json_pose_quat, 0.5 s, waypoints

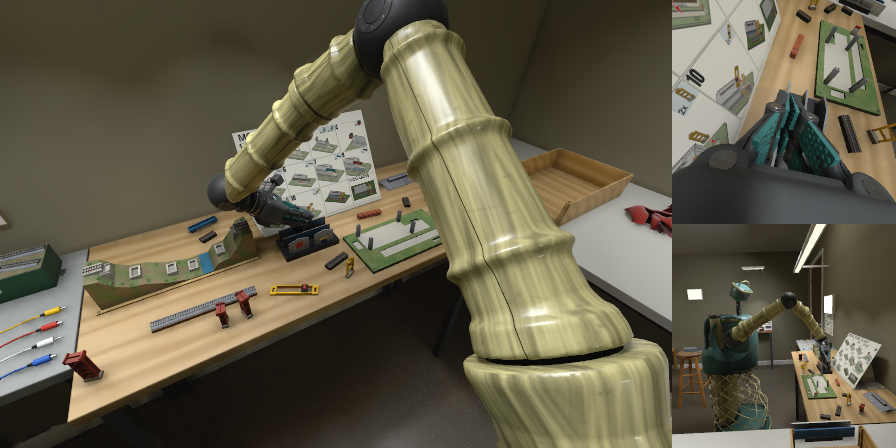R 795 -204 65, 10 -77 -63, -99 -13 0, 2. Base. Head -22 38. Camera 131 -33 574, 73 -30 -61, -38 -93 0
{"arm": {"position": [0.795, -0.204, 0.065], "rotation": [0.287, 0.677, -0.595, 0.324], "gripper": 0.002}, "base": [0.000, 0.000, 0.000], "head": [-0.385, 0.657]}

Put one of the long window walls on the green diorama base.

{"arm": {"position": [0.772, -0.248, 0.122], "rotation": [0.286, 0.676, -0.597, 0.322], "gripper": 0.000}}
